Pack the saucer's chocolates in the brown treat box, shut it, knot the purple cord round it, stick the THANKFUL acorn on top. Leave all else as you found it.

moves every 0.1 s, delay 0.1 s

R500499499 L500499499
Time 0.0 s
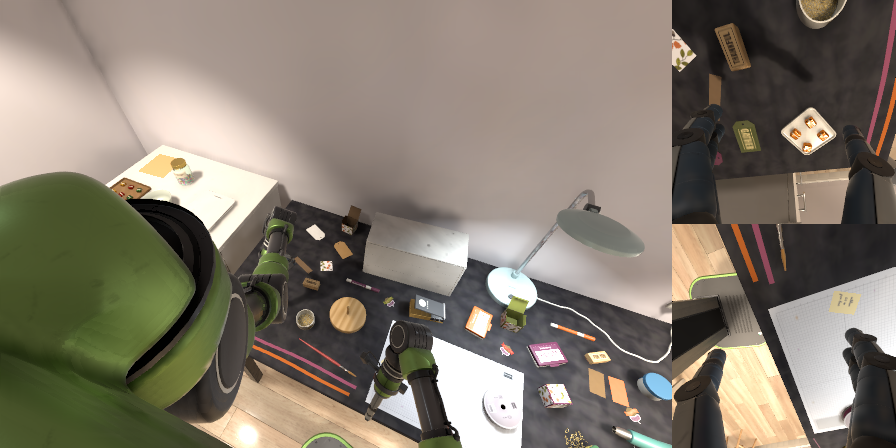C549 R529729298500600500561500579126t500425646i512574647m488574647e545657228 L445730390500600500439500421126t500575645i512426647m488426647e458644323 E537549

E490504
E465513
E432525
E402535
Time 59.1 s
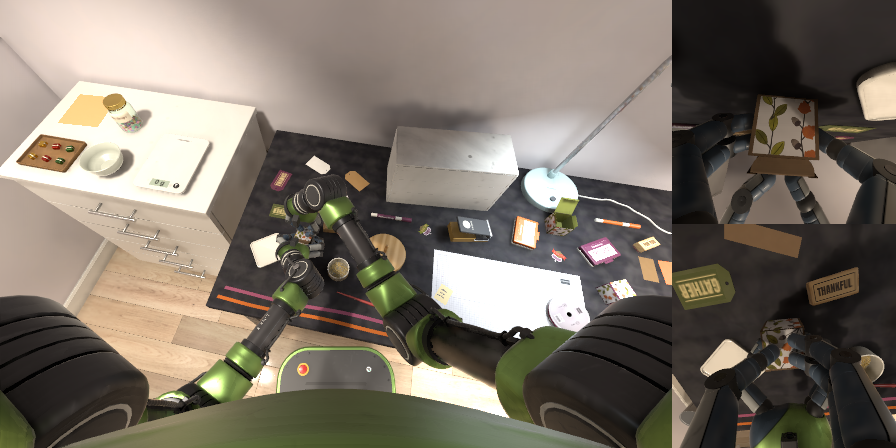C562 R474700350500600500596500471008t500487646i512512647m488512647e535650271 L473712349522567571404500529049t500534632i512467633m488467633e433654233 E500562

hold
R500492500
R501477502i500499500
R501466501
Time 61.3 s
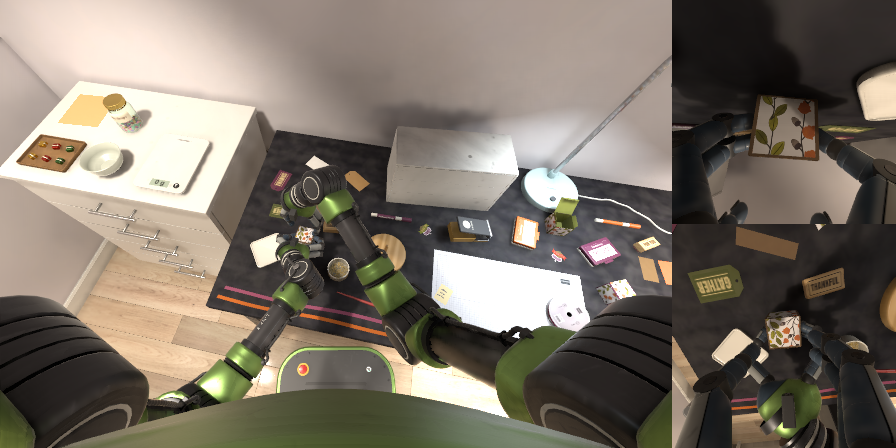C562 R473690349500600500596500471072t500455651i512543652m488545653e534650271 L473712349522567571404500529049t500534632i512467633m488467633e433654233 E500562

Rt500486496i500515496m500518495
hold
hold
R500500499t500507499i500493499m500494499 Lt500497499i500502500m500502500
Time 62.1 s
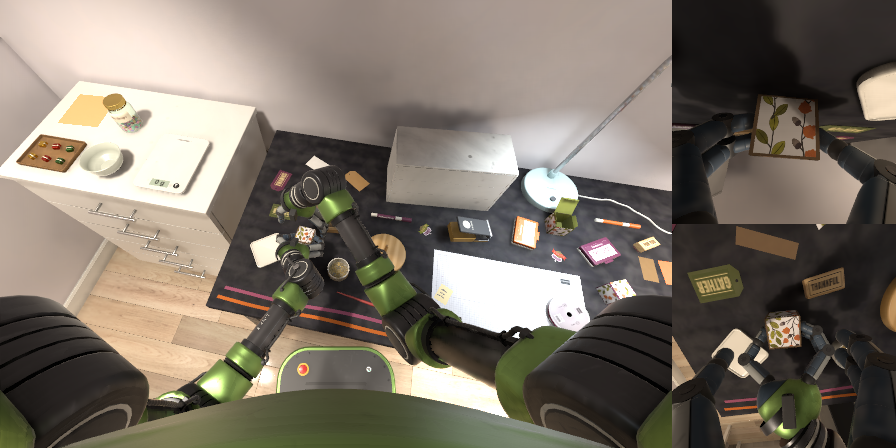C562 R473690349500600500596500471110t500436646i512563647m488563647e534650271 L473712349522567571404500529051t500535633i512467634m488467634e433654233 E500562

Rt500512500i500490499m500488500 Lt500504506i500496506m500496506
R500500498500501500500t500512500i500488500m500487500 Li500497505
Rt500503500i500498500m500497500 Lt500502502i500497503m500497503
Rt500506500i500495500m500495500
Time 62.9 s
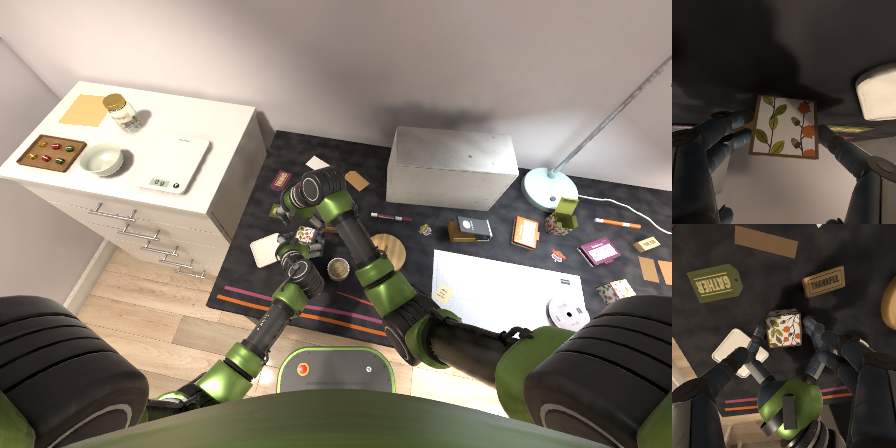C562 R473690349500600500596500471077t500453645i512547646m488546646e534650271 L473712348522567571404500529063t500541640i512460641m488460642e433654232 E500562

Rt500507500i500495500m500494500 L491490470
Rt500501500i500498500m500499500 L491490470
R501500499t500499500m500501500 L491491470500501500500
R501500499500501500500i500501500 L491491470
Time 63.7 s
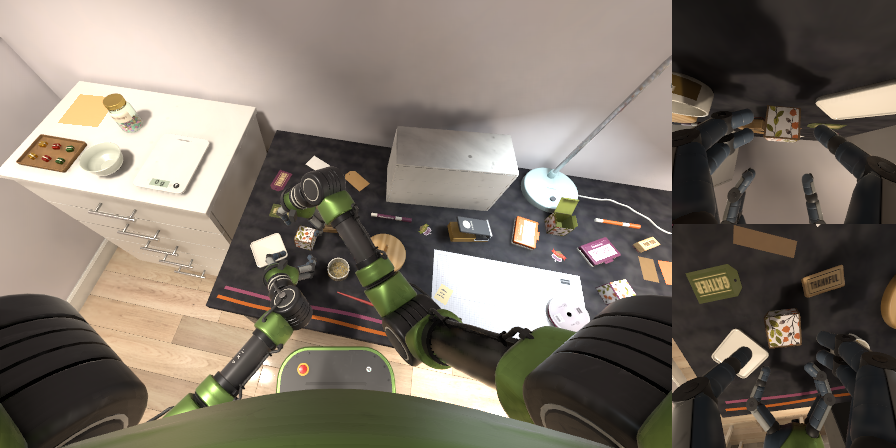C562 R473690349500600500595500470071t500455645i512544646m488543646e534650271 L467706330522567571405500530063t500541640i512460641m488460642e421649219 E500562

hold
hold
R500513500
R500527500
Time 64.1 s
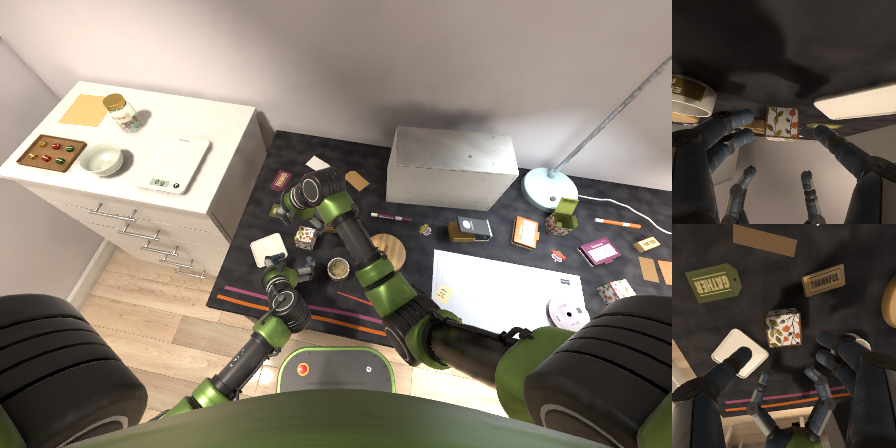C562 R473690349500600500595500470071t500455645i512544646m488544646e534650271 L467706329522567571405500530063t500541640i512460641m488460642e420649218 E500562

R501538500500499500500
R501542500
R501542500500499501500
R501540500500499501500
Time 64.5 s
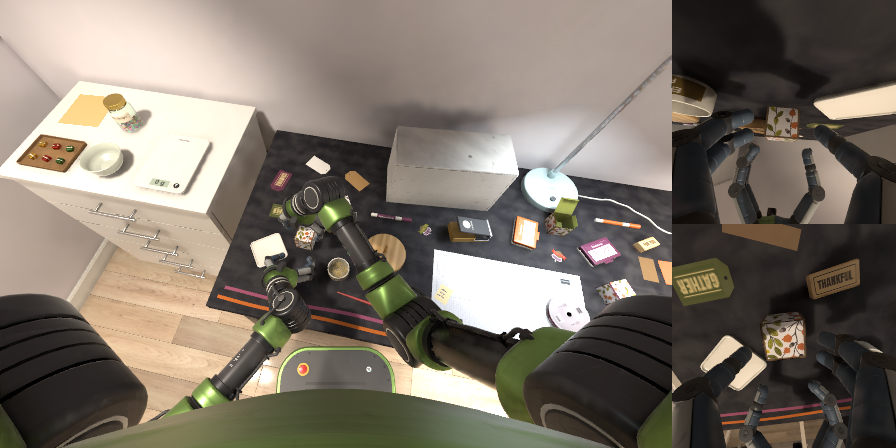C562 R473701349500600500596500470071t500455645i512544646m488544646e535650271 L467706329522567571405500530063t500541640i512460641m488460642e420649218 E500562

R501528500
R501515500
hold
Rt500503495i500496494m500496494
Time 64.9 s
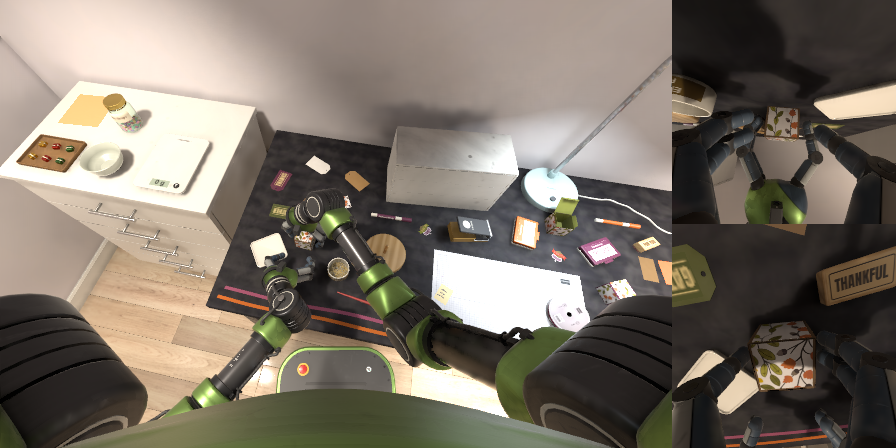C562 R473712349500600499596500471071t500455645i512544646m488544646e535650271 L467706329522567571405500530063t500541640i512460641m488460642e420649218 E500562

Rt500512484i500488484m500488484
Ri500488485m500489485
Rt500504497i500501500m500501500
Rt500501502i500501503m500501503
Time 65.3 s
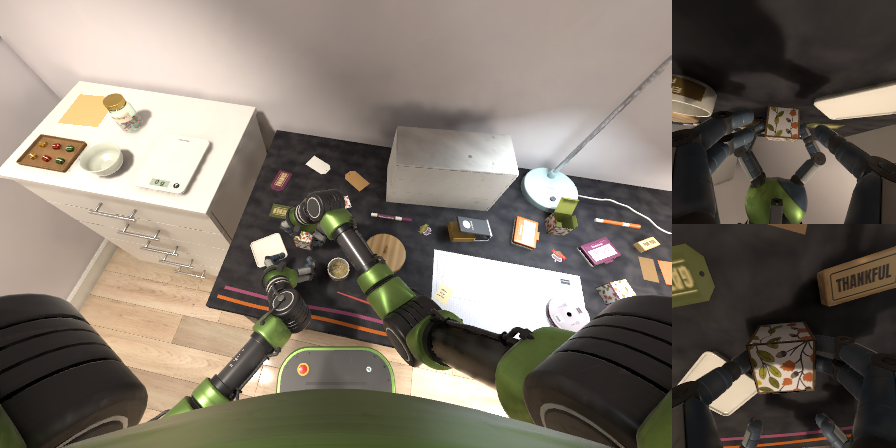C562 R473712349500600499596500471051t500465634i512533634m488533634e535650271 L467706329522567571405500530063t500541640i512460641m488460642e420649218 E500562

Rt500503503i500499503m500498503
Rt500505497i500494496m500494496
hold
hold
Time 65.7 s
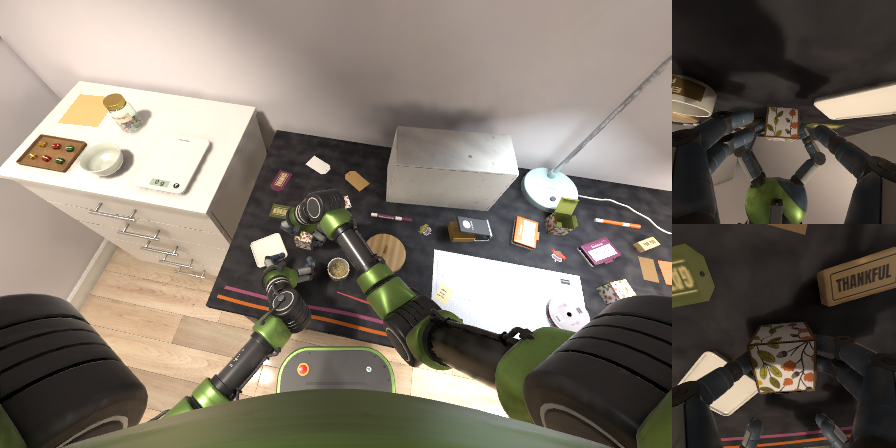C562 R473712349500600499596500471051t500466635i512534637m488534636e535650271 L467706329522567571405500530063t500541640i512460641m488460642e420649218 E500562

Ri500498499
Rm500498499
Ri500498499
hold
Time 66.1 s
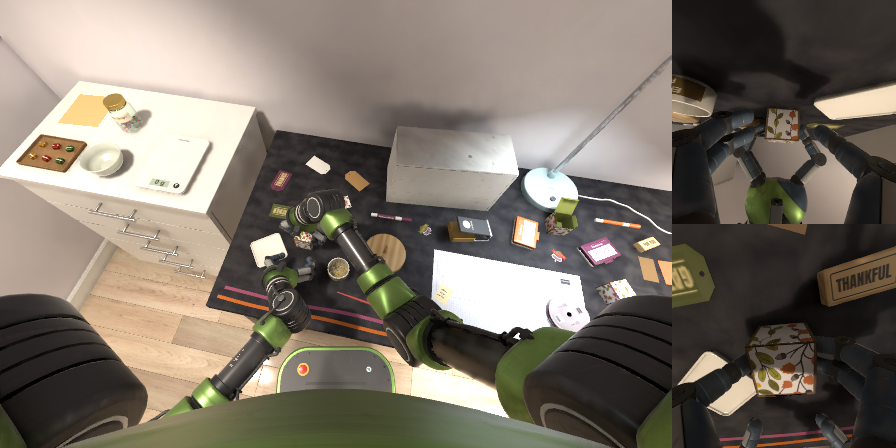C562 R473712349500600499596500471050t500466633i512533634m488533634e535650271 L467706329522567571405500530063t500541640i512460641m488460642e420649218 E500562

R502489499
R504471498
R512454495
R524445491500500499500
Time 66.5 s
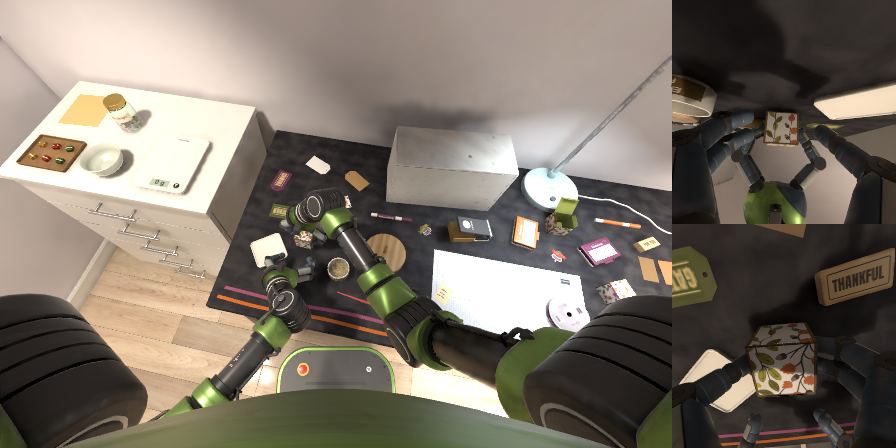C562 R473709349500600500596500471050t500466633i512534634m488534634e535650270 L467706329522567571405500530063t500541640i512460641m488460642e420649218 E500562

R539447485499501499500
R551454480499503499500
R561467476498505499500
R568480473498508499500
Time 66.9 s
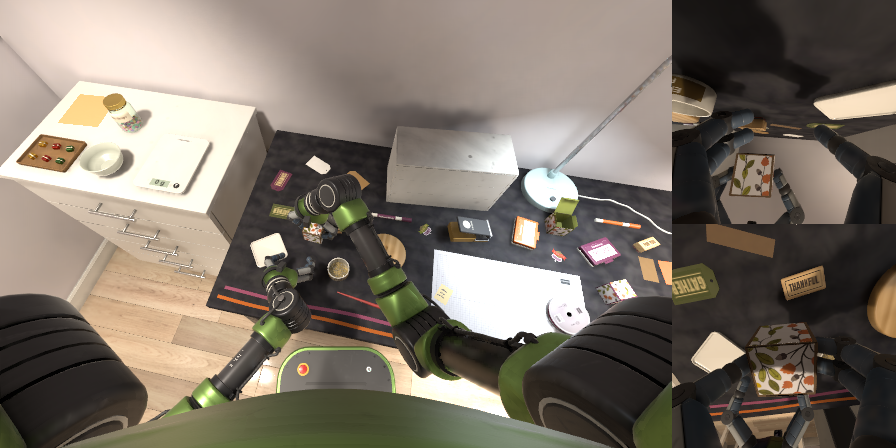C562 R484692345500600500595500470050t500466633i512534634m488534634e540652265 L467706329522567571405500530063t500541640i512460641m488460642e420649218 E500562

R573490470498510499500
R575496468498512499500
R576499467498512498500
R576500467498512498500
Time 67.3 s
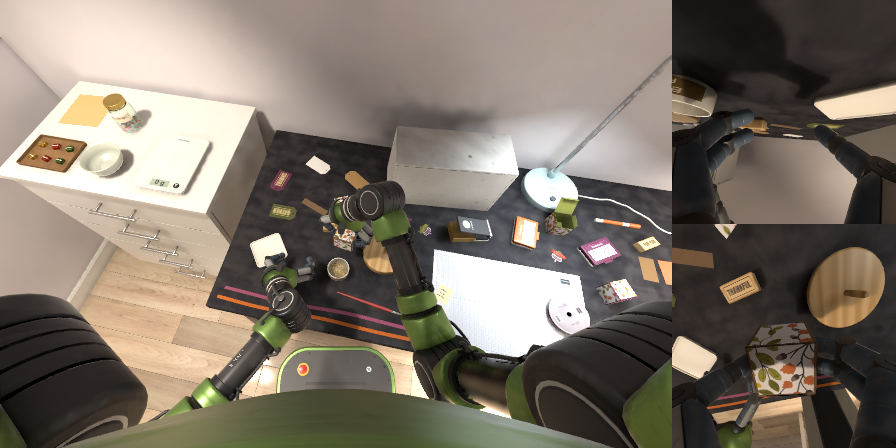C562 R506686336500600498592500461050t500466633i512534634m488534634e548655252 L467706329522567571405500530063t500541640i512460641m488460642e420649218 E500562

R576501467498512499500 L504498495499502503500t500492489i500508489m500508489
R575501467498512499500 L511496486497505507500t500488489i500511489m500512489
R575501467498513499500 L518493478494509510500t500489491i500511491m500511491
R575500468498513499500 L522492473493511512500t500490497i500510497m500510497
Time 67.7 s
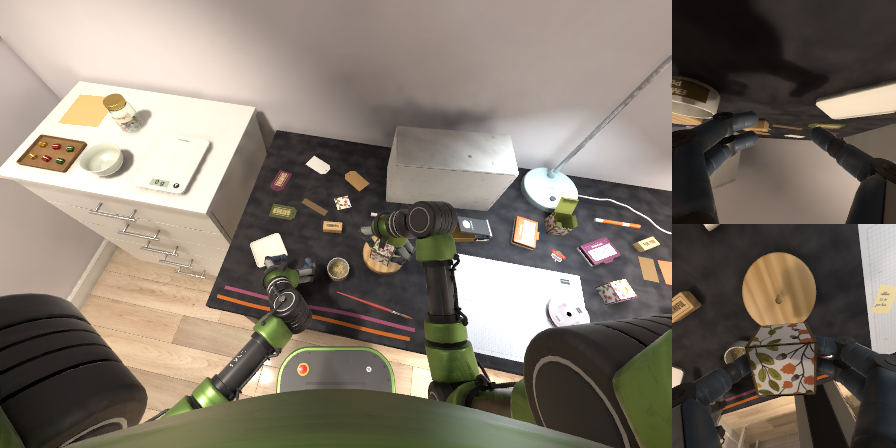C562 R531686326500600496586498448050t500466633i512534634m488534634e551655236 L468706328522568569405498532049t500534633i512468634m488468634e419649219 E500562

R576500468498513499500 L523491472492512512500t500489499i500512499m500511499
R576500468498512500500 L523491471492512512500t500488500i500512500m500512500
R576501467499512500500 L523491472492512512500t500498499i500502499m500502499
R576501467501512500500 L524492472491512511500t500498500i500502500m500502500
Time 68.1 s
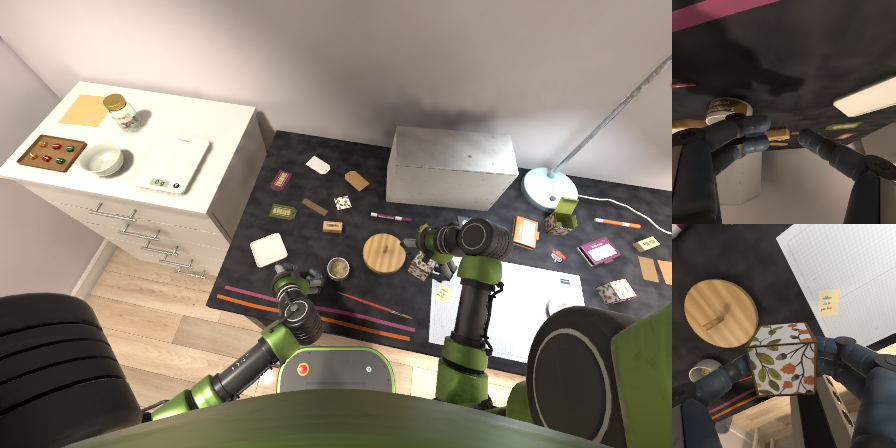C562 R556686315499600495577498437050t500466633i512534634m488534634e546654228 L475703319520577561411488544023t500521629i512480631m488480631e414649223 E500562

R575501467502513499500 L524492472491513511500t500499500i500501500m500501500
R576500467503513498500 L524492472491513511500t500495498i500504499m500504499
R576500467503513498500 L524492472491514510500t500499500i500501500m500501500
R576500467502512497500 L524491472491514509500t500498499i500502499m500502499
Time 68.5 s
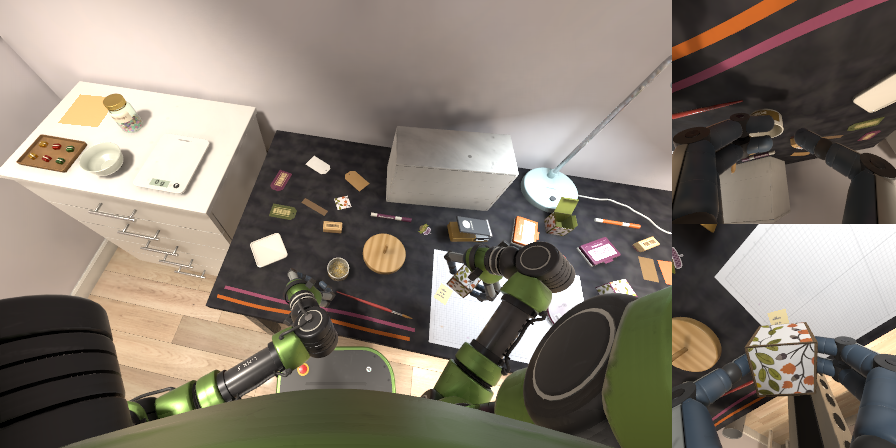C562 R580687305497600497567500426050t500466633i512534634m488534634e539654231 L483701309517585550420482558018t500518629i512483630m488483630e412650229 E500562

R576501467502512497500 L523492472491514509500t500499501i500501500m500502500
R576501467502512497500 L523492472491514509500t500499500m500501500
R576501467502512496500 L523492472491515508500t500497499i500502500m500502500
R576500467501513496500 L524491472491515508500t500499500i500500501m500500501
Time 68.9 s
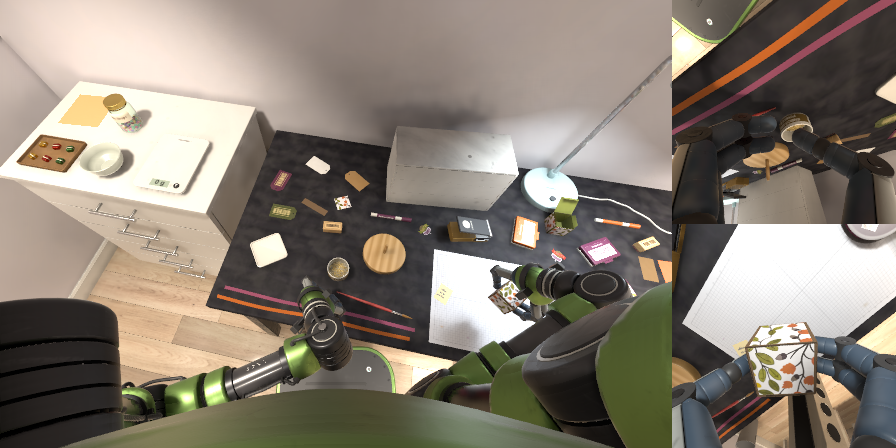C562 R605687294499600501556501418050t500466633i512534634m488534634e543655240 L490698300515591539433480571015t500516629i512484630m488485630e413651235 E500562

R563500472500511496500 L523492472490515507500t500498500i500502500m500502500
R540499482 L524491472490515507500t500501501i500500501m500500501
L519493476492513505500
R505499497500501499500 L511495485495508503500m500499500
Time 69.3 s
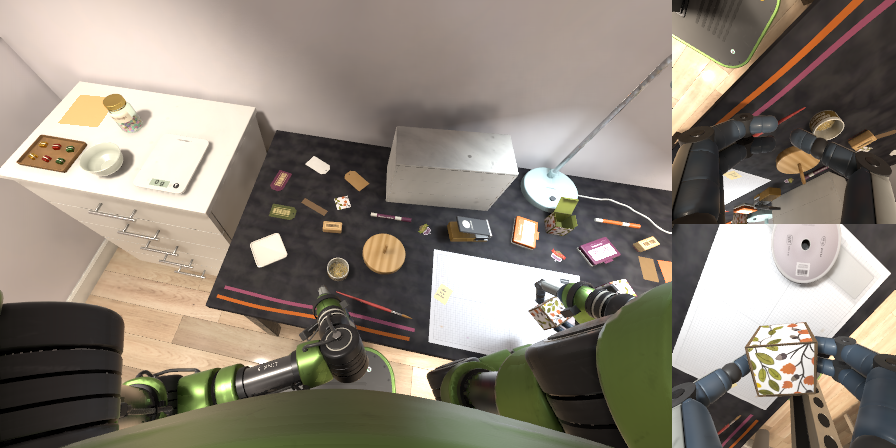C562 R626687285502600502546501411050t500466633i512534634m488534634e553655245 L498696290512596527448483584012t500515629i512486630m488486630e417652239 E500562

hold
hold
hold
hold
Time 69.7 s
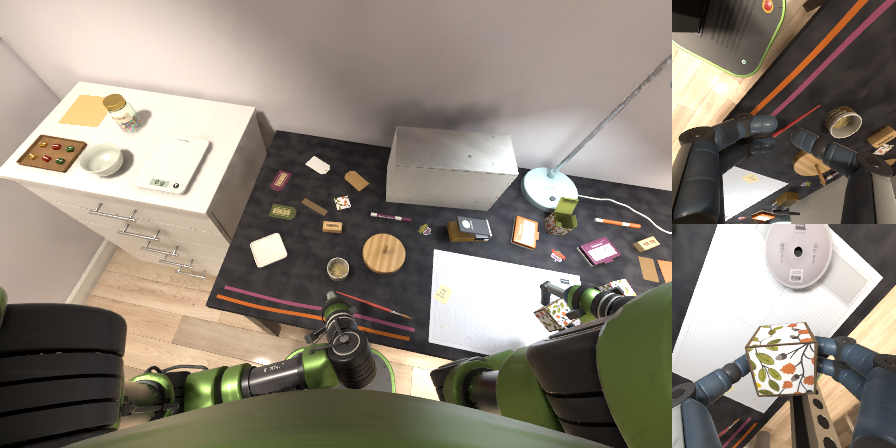C562 R627687284503600502545501411050t500466633i512534634m488534634e554655245 L501695286511597522454485588013t500516629i512485631m488485630e419653240 E500562

L500500499
hold
R498500500
Rt500504499
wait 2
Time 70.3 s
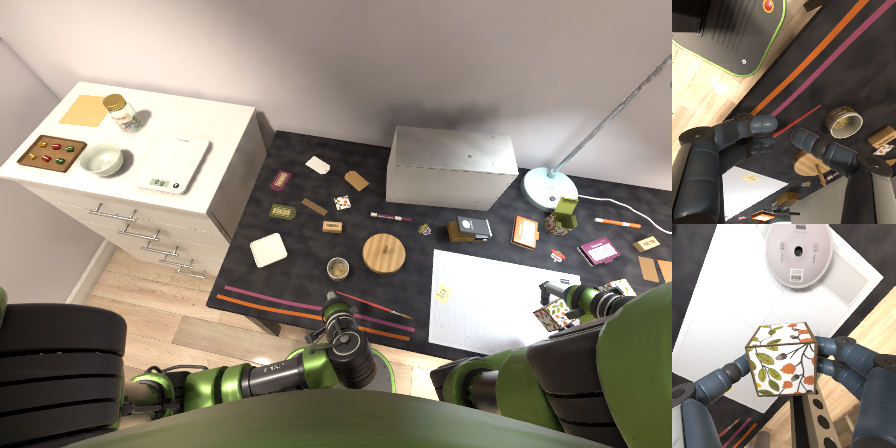C562 R627687284503600502545500411050t500466633i512534634m488534634e554655245 L501695286511597522454486588013t500516629i512485631m488485630e419653241 E500562

hold
R500497499 L499498500
R500493499e501494500 L499493500e500494500
R500485500e500486500 L499486500e500486500
R499477500e500478500 L499478499e500478500
